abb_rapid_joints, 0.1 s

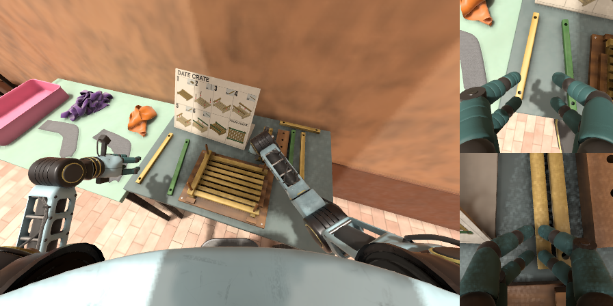R joints 19 7 -30 82 -4 -75 142, 549 -139 839, 44 -12 -89, -35 -93 -5, 4, tips 19 -10 131, 19 10 131, -19 10 130, -19 -10 131. L joints -27 28 26 134 42 -78 85, 400 360 985, 57 -9 -82, -15 -99 0, 37, tips 19 27 131, 19 -27 131, -19 -28 131, -19 27 131. Torso joints 801. Base. Head 0 57. Camera 120 1 1488, 54 0 -84, 0 -100 0
T_ROB_R: MoveAbsJ [18.6,6.7,-30.3,81.6,-4.3,-75.1,141.9], vmax, fine, tool0;
T_ROB_R: g_MoveTo 3.7;
T_ROB_R: Set_thumb [18.6,-10.1,130.9];
T_ROB_R: Set_index [18.6,9.8,130.9];
T_ROB_R: Set_middle [-18.6,9.8,130.2];
T_ROB_R: Set_ring [-18.6,-10.3,130.7];
T_ROB_L: MoveAbsJ [-27.0,28.2,26.1,134.2,42.1,-78.0,84.7], vmax, fine, tool0;
T_ROB_L: g_MoveTo 37.0;
T_ROB_L: Set_thumb [18.6,26.6,131.0];
T_ROB_L: Set_index [18.6,-26.6,131.3];
T_ROB_L: Set_middle [-18.6,-27.6,131.1];
T_ROB_L: Set_ring [-18.6,26.9,131.1];
Set_torso [801.2];
Set_base [0.0,0.0,0.0];
Set_head [-0.1,57.4];

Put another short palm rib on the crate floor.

T_ROB_R: MoveAbsJ [20.0,6.9,-30.2,79.1,-2.0,-70.9,138.8], vmax, fine, tool0;
T_ROB_R: Set_thumb [18.6,-9.3,131.2];
T_ROB_R: Set_index [18.6,9.6,131.2];
T_ROB_R: Set_middle [-18.6,11.8,131.6];
T_ROB_R: Set_ring [-18.6,-10.4,130.8];
T_ROB_L: MoveAbsJ [-26.8,28.3,26.0,134.1,42.1,-78.1,84.8], vmax, fine, tool0;
T_ROB_L: g_MoveTo 37.5;
T_ROB_L: Set_thumb [18.6,26.8,131.0];
T_ROB_L: Set_index [18.6,-26.9,131.3];
T_ROB_L: Set_middle [-18.6,-27.4,131.1];
T_ROB_L: Set_ring [-18.6,26.8,131.1];
Set_base [0.1,0.0,0.0];
